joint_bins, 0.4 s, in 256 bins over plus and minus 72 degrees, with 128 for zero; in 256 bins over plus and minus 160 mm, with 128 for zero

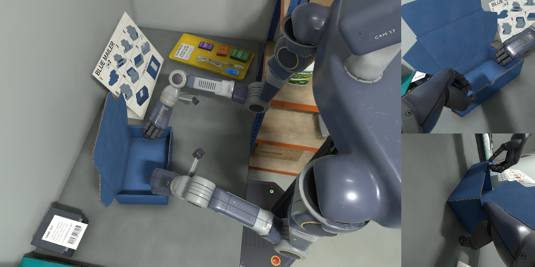R joints 41 18 -34 78 57 -72 -117, 530 -179 828, 56 5 -82, -4 100 3, 45, tips 15 17 124, 21 76 126, 4 76 126, -13 77 121, -27 80 109. L joints -14 -2 -1 112 12 -64 11, 436 45 899, 5 -35 -94, -98 15 -11, 10, tips 21 -36 123, 20 -62 125, 4 -60 124, -12 -56 121, -24 -59 109. Torso joints 635. Base. Camera 302 390 1760, 3 -52 -85, -100 -8 1

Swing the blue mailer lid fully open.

128 128 128 128 128 128 128 116 128 128 128 128 128 127 128 128 128 128 128 128 128 128 128 123 155 123 135 103 99 141 57 126 130 128 128 128 128 128 127 128 128 125 129 127 126 128 128 128 128 128
